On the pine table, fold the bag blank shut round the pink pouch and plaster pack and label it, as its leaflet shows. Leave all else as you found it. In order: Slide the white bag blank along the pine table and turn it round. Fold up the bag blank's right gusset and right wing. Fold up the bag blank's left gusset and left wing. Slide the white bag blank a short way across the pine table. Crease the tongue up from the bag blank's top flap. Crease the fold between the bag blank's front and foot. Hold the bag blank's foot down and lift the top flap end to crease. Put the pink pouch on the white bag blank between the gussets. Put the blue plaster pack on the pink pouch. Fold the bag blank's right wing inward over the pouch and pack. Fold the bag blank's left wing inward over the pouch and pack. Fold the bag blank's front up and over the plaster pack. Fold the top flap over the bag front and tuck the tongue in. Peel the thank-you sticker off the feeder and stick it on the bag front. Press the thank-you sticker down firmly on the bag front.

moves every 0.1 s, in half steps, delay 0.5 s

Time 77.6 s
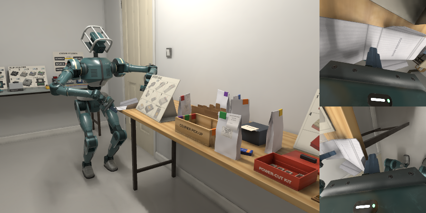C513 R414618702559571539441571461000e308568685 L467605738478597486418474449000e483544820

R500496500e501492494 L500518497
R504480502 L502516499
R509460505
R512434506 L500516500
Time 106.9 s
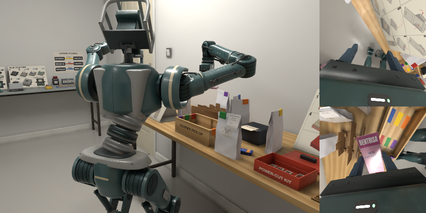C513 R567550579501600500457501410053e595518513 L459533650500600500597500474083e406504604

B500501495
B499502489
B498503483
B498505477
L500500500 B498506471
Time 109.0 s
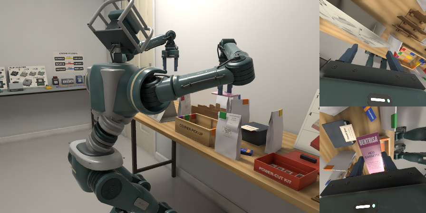C513 R576550516500600500415500447053e564518445 L524533635500600500568500426083e454504624

B495516415
B495516416
B494516415
B494517416
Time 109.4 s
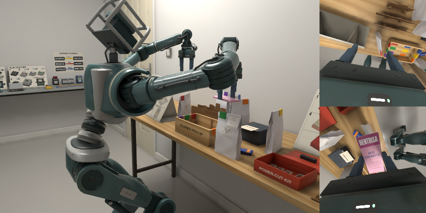C513 R569550489500600500405500470053e540518423 L547533617500600500547500412083e477504624

B494516418
B494516418
B494515421
B495515423
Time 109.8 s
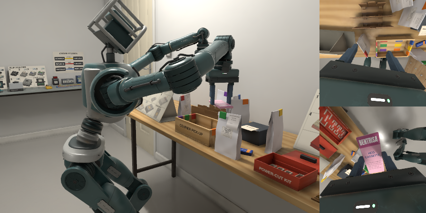C513 R555551463500600500400500495053e509518407 L567533592499600500523500403083e501504617

B495514426
B495514428
B495513432
B495513436
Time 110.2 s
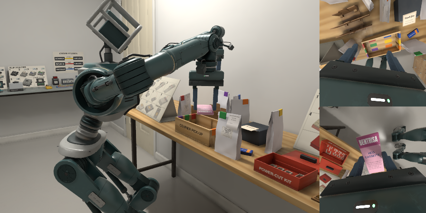C513 R532550441500600500403500523053e477518400 L579533562500600500495500400083e521504605

B495512440
B496511445
B497510448
B497509454
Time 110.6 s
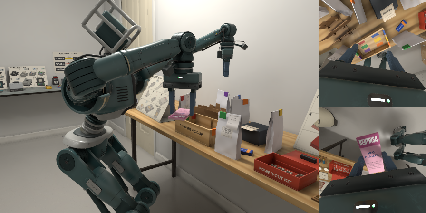C513 R511550429500600500410500543053e448518401 L583533537500600500474500403083e536504591

B497508459
B497507464
B497505469
B498504474
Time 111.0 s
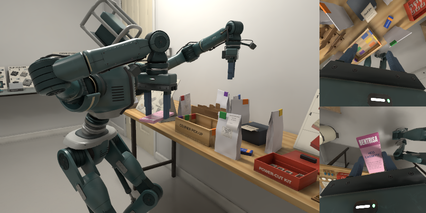C513 R496550423500600500417500556053e426518405 L583533519500600500460500408083e545504578

B499504481
B499503487
B499501493
hold
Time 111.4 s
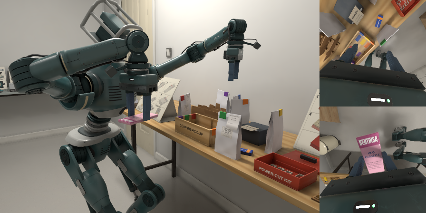C513 R483550420500600500424500565053e412518410 L581533506500600500450500413083e550504569

hold
hold
hold
hold
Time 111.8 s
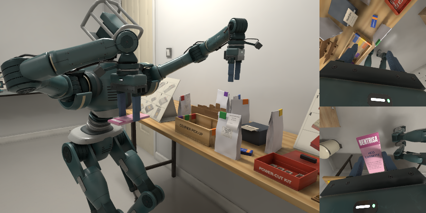C513 R478550419500600500427500569053e407518413 L580533501500600500446500416083e551504565

L518504496
L535512490500502500500
L533544489
L523576492500502500500
L520594495500502500500
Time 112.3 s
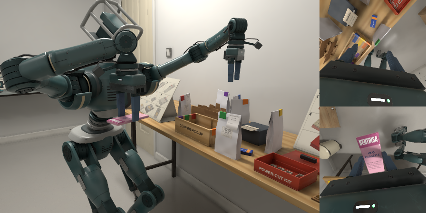C513 R478550419500600500427500568053e407518413 L579533501500600500446500416083e551504565

L520596495499504498500
L525582493
L532568492500502500500
L523566494500502500500
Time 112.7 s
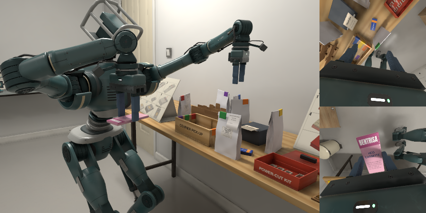C513 R478550419500600500427500569053e407518413 L585539499499600500445500416083e553509562

L514576496
L510580498500502500500
L510582498
L510582498499502498500e506530499
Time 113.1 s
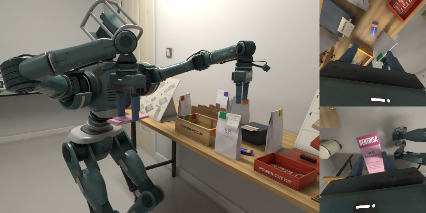C513 R478550419500600500427500569053e407518413 L591560497500600500443500418083e556517562

L510582498499504498500e504528498
L509578496
L509574496
L507560497500502500500
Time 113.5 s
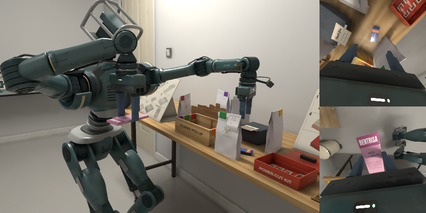C513 R478550419500600500427500569053e407518413 L594578497500600500442500418083e558525562

L506542499
L502520499
L500506500
hold
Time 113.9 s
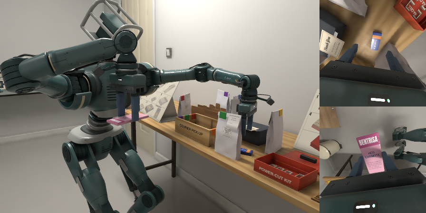C513 R478550419500600500427500569053e407518413 L596595496500600500441500419083e558532561

hold
hold
L502514499
L503530497
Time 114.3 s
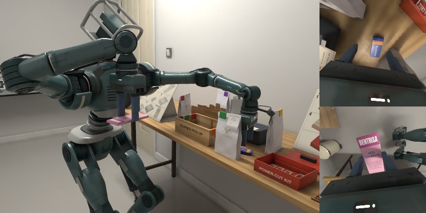C513 R478550419500600500427500569053e407518413 L596601496500600500440500420083e558535559

L503540497
L501538497
L502534499
L500526500
L500516500
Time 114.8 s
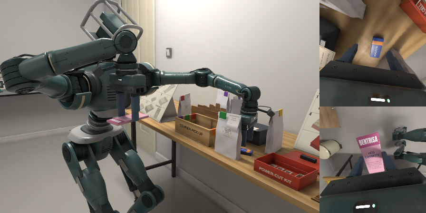C513 R478550419500600500427500569053e407518413 L597604495500600500440500420083e558537559

hold
hold
L500500500500500500460
L500500500500500500460
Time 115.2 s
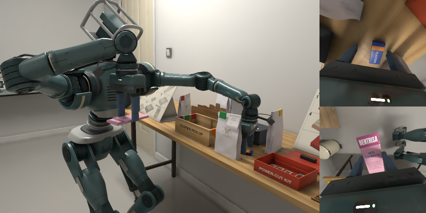C513 R478550419500600500427500569053e407518413 L597612495500600500440500420083e558541557

L500500500500500500460
L500500500500500500460
L500500500500500500467
hold
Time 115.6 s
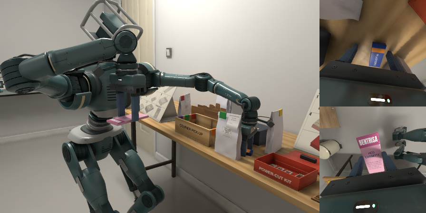C513 R478550419500600500427500569053e407518413 L597612495500600500440500420078e558541557

hold
hold
hold
hold
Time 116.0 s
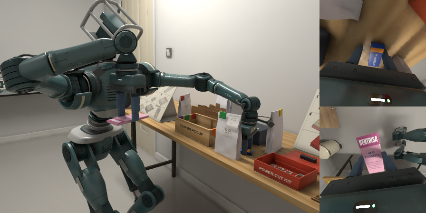C513 R478550419500600500427500569053e407518413 L597612495500600500440500420047e558541557

L500478500
L500454500
L500430500
L498416501
L498402501
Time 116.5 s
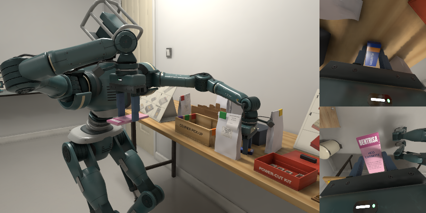C513 R478550419500600500427500569053e407518413 L597612495500600500440500420035e558541557

L495396503500496500500
L487396506500480500500
L480398509500464500500
L474404514501456502500e493448519
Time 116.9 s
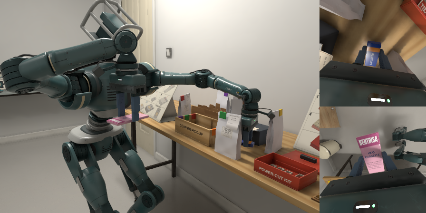C513 R478550419500600500427500569053e407518413 L597596495500600500440500420035e558534559

L468408517501454502500e489446525
L459422521500452500500e492456535
L446438527500452500500
L433462535501454502500
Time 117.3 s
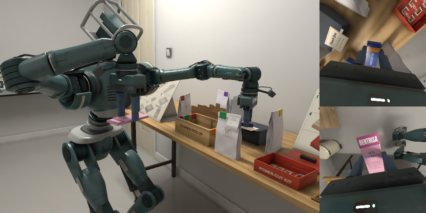C513 R478550419500600500427500569053e407518413 L594576496501600500452500412035e557524562

L422480540501454502500
L414488544499454503500
L409490546499452503500
L407488547501452502500
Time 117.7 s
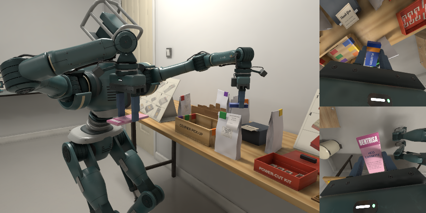C513 R478550419500600500427500569053e407518413 L585558501501600500486500401035e556514570

L407484547501454502500e485486553
L407478547501454502500
L407476547501452502500
L414480544501456502500
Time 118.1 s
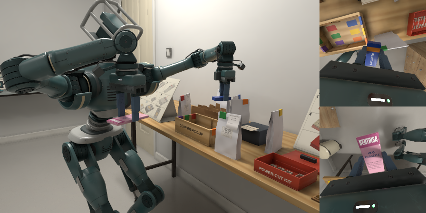C513 R478550419500600500427500569053e407518413 L565554512501600500526500403035e555512584

L421486538501460502500
L439492530501470502500
L460498518498480501500e490490518
L480500509498490501500
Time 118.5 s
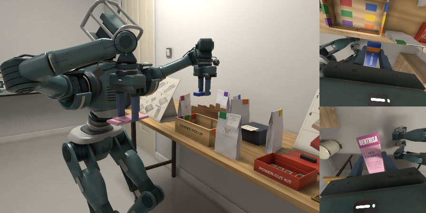C513 R478550419500600500427500569053e407518413 L545549523501600500557500418035e551509595

L493500503501496502500
hold
hold
hold
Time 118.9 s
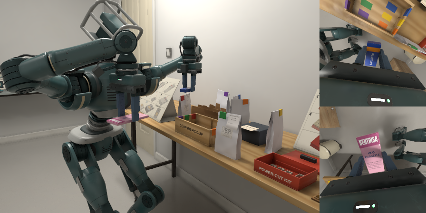C513 R478550419500600500427500568053e407518413 L534548528501600500572499431035e549508600

hold
B496500500
B490500499
B483501498
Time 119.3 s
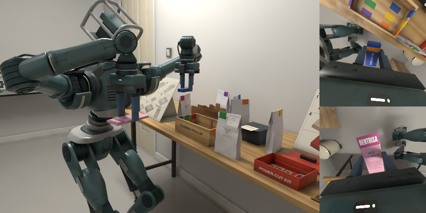C513 R478550419500600500427500569053e407518413 L533548529500600500573500432035e549507601

B476501498
L500500500 B468501497
B462502496
B456502495
B451502495
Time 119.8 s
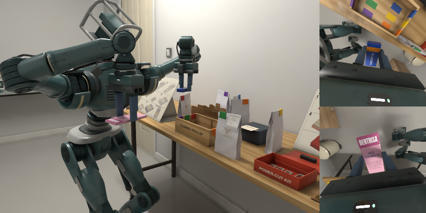C513 R474551422500600500427500569053e403518415 L529548532500600500573500432035e546507603

B446502495
B441503495
B437503494
B435503493
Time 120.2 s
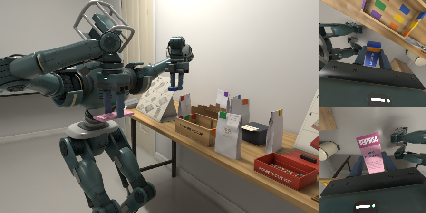C513 R459551434500600500428500570053e390518427 L516548542500600500572500431035e535507612

B431503493
B431503493
B430504493
B429504493
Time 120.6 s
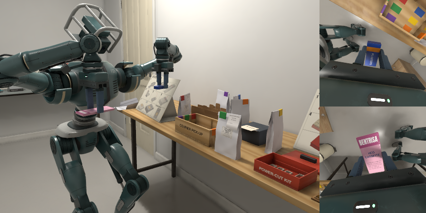C513 R438550452500600500429500571053e370518445 L497548559500600500571500429035e518507628

B428503493
B430503493
B432503493
B434503494
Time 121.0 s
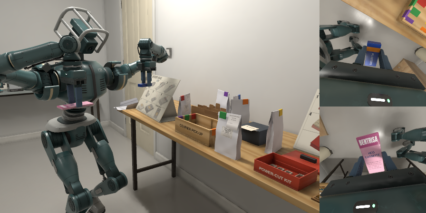C513 R417550470500600500431500572053e345518467 L477548576500600500569500428035e497507647

B438503494
B442503494
B446502494
B451502495
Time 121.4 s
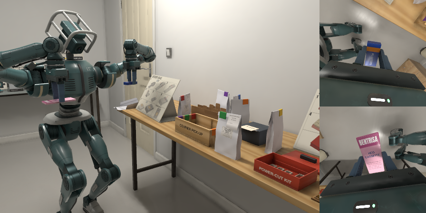C513 R390550494500600500433500574053e321518490 L453548599500600500568500426035e477507667

B457502496
B462502497
B469501497
B476501497
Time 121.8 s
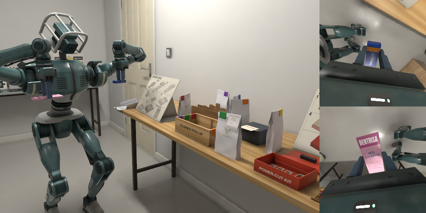C513 R370550512500600499434500575053e301518510 L435548616500600500566500425035e460507684

B483501498
B490501499
B496501500
B494503499
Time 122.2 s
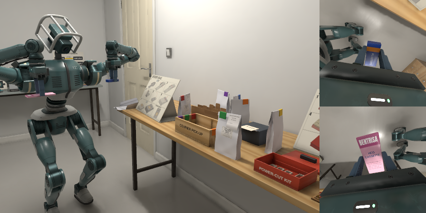C513 R360550522500600499435501576053e288518523 L425548626500600500566500425035e449507695

B486508497
B475515496
B465520495
B458524493
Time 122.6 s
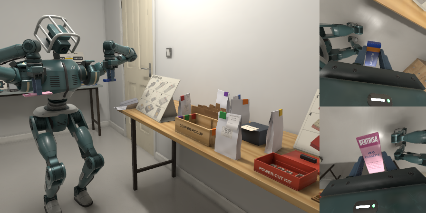C513 R356550526500600500435500576053e285518527 L422548629500600500565500424035e446507699

B453528492
B448531491
B445533491
B443534490
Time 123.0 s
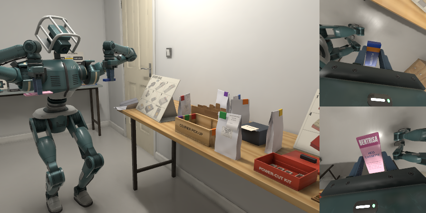C513 R352551536500600500436500577053e281518539 L420548639500600500565500424035e444507708

B444534490
B446532491
B448531491
B454527492
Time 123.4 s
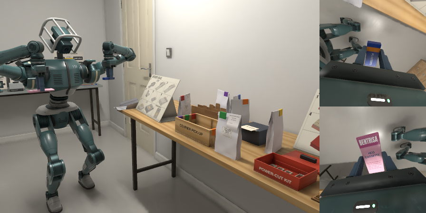C513 R343551561500600500438500578053e272518565 L413548661500600500562500422035e440507730

B460524493
B468519495
B475514496
B485509497
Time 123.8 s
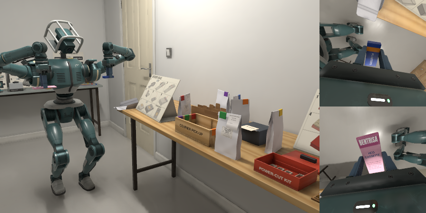C513 R335550588500600499440500580053e263518594 L407548687500600500560500420035e436507755

B494504499
B499502500
B499505500
B496510499
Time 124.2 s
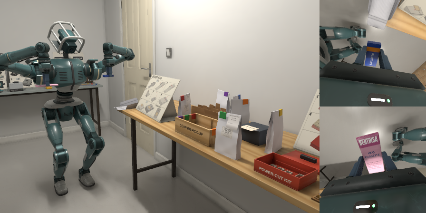C513 R329550606500600499442501581053e258518612 L404548703500600500559500419035e434507770

B494515499
B493520499
B492523499
B491526498
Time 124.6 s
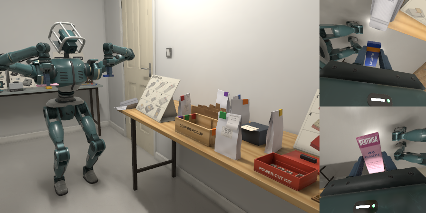C513 R330551607500600500442500581053e258518615 L404548704500600500559500419035e434507772

B490529498
B489532498
B488533498
B487535497
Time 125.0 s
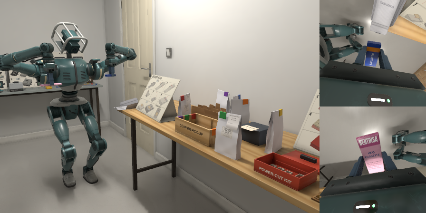C513 R334550615500600500442500581053e263518622 L409548711500600500558500419035e439507779

B487536497
B487537497
B487538498
B487537498
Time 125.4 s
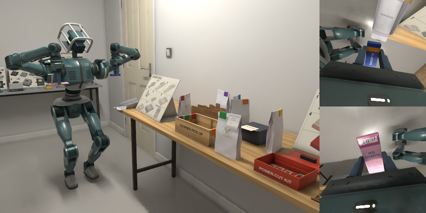C513 R342550629500600500443500582053e270518635 L417548725500600500558500418035e447507790

B487537497
B488535497
B489533498
B489531498
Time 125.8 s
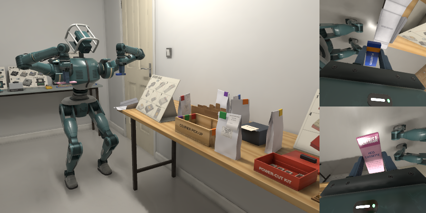C513 R349550641500600500443500582053e278518650 L425548737500600500557500418035e456507804

B490529498
B491526498
B492523499
B493519499
